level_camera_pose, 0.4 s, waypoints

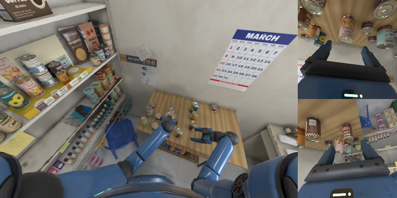R 337 754 312, -57 72 40, -57 0 -82, 80. L 160 729 429, 24 72 66, -94 0 34, 94. Base. Head 0 49. Camera 903, 0 75 66, 100 0 0
R584688328443572540443500418080 L540682357524572566406500534094 B500500500 E500500

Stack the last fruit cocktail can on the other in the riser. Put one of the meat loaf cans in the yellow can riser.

R570707338436562545442500418080 L547693368532541585406500535094
